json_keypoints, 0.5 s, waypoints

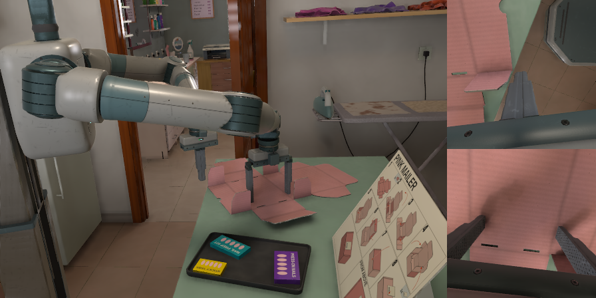R 662 -35 15, 0 0 -100, 100 10 0, 128. L 463 131 45, 0 0 -100, -99 -17 0, 0. Base. Camera 228 -1166 610, 23 92 -33, 96 -26 -6
{"right": {"points": [662.2, -34.9, 134.8, 588.6, -41.9, 14.8, 735.7, -27.6, 14.8]}, "left": {"points": [462.9, 131.7, 165.2, 453.0, 129.8, 45.2, 472.7, 133.1, 45.2]}, "base": [0.0, 0.0, 0.000]}

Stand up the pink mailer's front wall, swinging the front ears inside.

{"right": {"points": [661.9, -35.3, 120.9, 587.7, -42.1, 1.3, 735.0, -28.0, 0.6]}, "left": {"points": [490.3, 131.4, 181.2, 480.0, 129.8, 61.2, 500.3, 132.3, 61.1]}, "base": [0.1, -0.1, -0.001]}
